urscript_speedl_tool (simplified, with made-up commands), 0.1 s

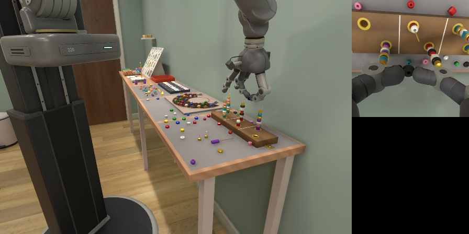R 258 203 691, 8 99 14, -37 -10 92, 9, tips 0 -20 158, 30 111 168, 0 13 160, -30 112 167. Base. Camera 1138, -1 36 93, 100 3 0

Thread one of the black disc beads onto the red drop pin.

speedl(in_tool([0.093, 0.048, 0.049, 0.00, 0.00, 0.00]), a=5)
rq_move(255)
set_thumb([0.000, 0.000, 0.000])
set_index([0.000, 0.000, 0.000])
set_middle([0.000, 0.000, 0.000])
set_ring([0.000, 0.000, 0.000])
set_base([0.000, 0.000, 0.00])
